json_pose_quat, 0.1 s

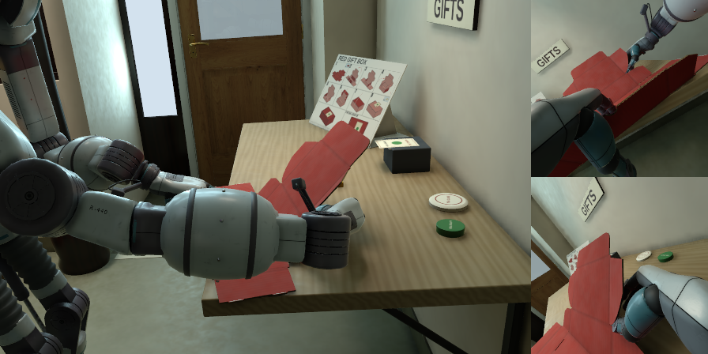R 763 -99 59, -41 79 -46, 89 46 1, 24, tips 22 39 151, 30 83 154, 6 83 154. L 500 -5 2, 31 2 -95, -95 -3 -31, 99, tips 21 2 153, 29 -115 155, 5 -121 154. Base. Camera 700 -1012 517, -4 93 -36, 100 2 -7
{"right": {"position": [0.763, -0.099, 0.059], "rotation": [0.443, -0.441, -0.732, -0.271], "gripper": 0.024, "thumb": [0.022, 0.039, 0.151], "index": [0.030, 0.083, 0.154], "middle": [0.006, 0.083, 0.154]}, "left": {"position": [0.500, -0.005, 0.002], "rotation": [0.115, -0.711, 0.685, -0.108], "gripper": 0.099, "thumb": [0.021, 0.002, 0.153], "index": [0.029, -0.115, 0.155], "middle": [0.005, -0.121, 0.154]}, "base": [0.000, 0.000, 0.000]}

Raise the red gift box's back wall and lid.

{"right": {"position": [0.749, -0.094, 0.056], "rotation": [0.430, -0.454, -0.732, -0.271], "gripper": 0.046, "thumb": [0.025, 0.019, 0.154], "index": [0.030, 0.085, 0.154], "middle": [0.006, 0.085, 0.154]}, "left": {"position": [0.499, -0.006, -0.009], "rotation": [0.097, -0.710, 0.692, -0.091], "gripper": 0.083, "index": [0.030, -0.115, 0.155], "middle": [0.008, -0.107, 0.155]}}
